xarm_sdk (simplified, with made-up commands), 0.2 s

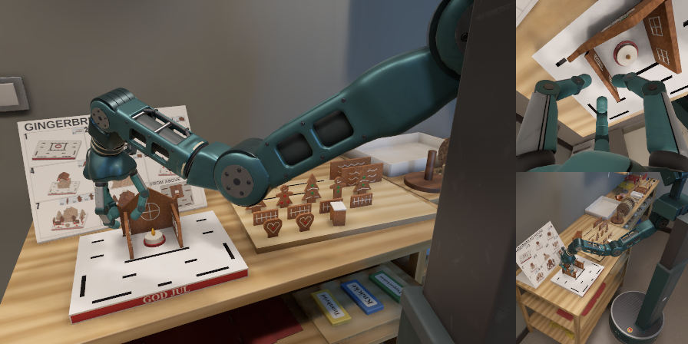R 336 536 102, 2 -3 -100, -65 -76 2, 35, tips 0 -26 153, 22 13 152, -22 13 152. Base. Camera -325 243 448, 93 0 -36, -1 -100 -2
arm.set_servo_cartesian([335.9, 536.1, 101.5, 179.1, -2.0, -40.2])
arm.set_gripper_position(199)
arm.move_thumb(0.0, -26.2, 152.5)
arm.move_index(21.9, 12.6, 152.2)
arm.move_middle(-21.9, 12.7, 152.2)
base.move(0.0, 0.0, 0.0)

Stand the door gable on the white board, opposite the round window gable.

arm.set_servo_cartesian([330.6, 534.1, 114.0, 177.2, 9.0, -54.8])
arm.set_gripper_position(216)
arm.move_thumb(0.0, -27.0, 152.5)
arm.move_index(23.2, 13.3, 152.3)
arm.move_middle(-23.4, 13.0, 152.3)
base.move(-0.1, 0.0, 0.0)
